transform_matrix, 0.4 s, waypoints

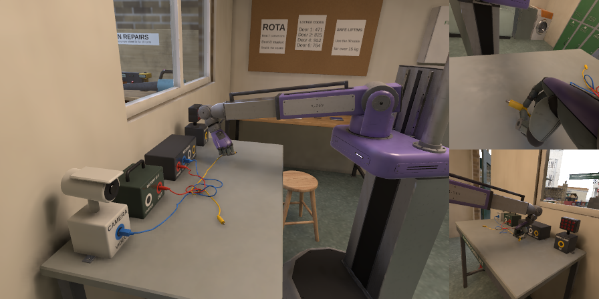R 548 -266 34, -26 -25 -93, -35 92 -15, 0, tips 17 37 105, 19 55 103, 7 33 76, -8 30 69, -17 31 61. Base. Camera 733 864 514, -13 -92 -37, -99 13 3
matrix: -0.899 -0.355 -0.257 0.548 -0.292 0.923 -0.251 -0.266 0.326 -0.151 -0.933 0.034; gripper: 0.000; thumb: 0.017 0.037 0.105; index: 0.019 0.055 0.103; middle: 0.007 0.033 0.076; ring: -0.008 0.030 0.069; little: -0.017 0.031 0.061
base: 0.000 0.000 0.000

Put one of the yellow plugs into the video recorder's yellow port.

matrix: -0.971 0.116 -0.209 0.561 0.132 0.989 -0.061 -0.242 0.200 -0.087 -0.976 0.044; gripper: 0.001; thumb: 0.018 0.044 0.101; index: 0.020 0.049 0.100; middle: 0.007 0.033 0.071; ring: -0.009 0.029 0.063; little: -0.017 0.031 0.057
